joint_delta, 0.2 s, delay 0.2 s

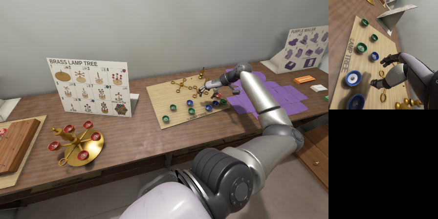R joints 132 108 61 88 -70 -82 -59, 362 -474 92, 0 1 -100, 74 67 1, 50, tips 13 8 105, 20 71 106, 6 71 105, -8 34 55. Torso joints 695. Base. Head -31 54. Camera 113 -40 558, 51 -30 -81, -51 -86 0

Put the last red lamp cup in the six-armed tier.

R492369399162623509311501t500499500i500500500m500500500r500500500 B500500500
